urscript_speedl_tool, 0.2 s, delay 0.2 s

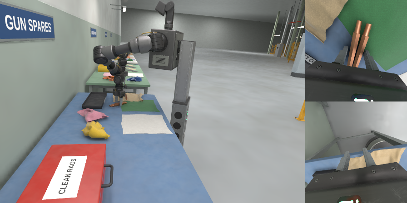R -285 450 1899, 0 100 0, 98 0 19, 40. L -246 536 1489, 0 100 0, 70 0 -71, 49. Base. Camera 1351, 2 32 95, 100 -7 0

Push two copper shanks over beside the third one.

speedl(in_tool([0.000, 0.000, 0.000, 0.00, 0.00, 0.00]), a=5) # right
rq_move(162) # right
speedl(in_tool([0.001, 0.003, 0.000, 0.00, 0.00, 0.00]), a=5) # left
rq_move(153) # left
set_base([0.000, 0.000, 0.00])
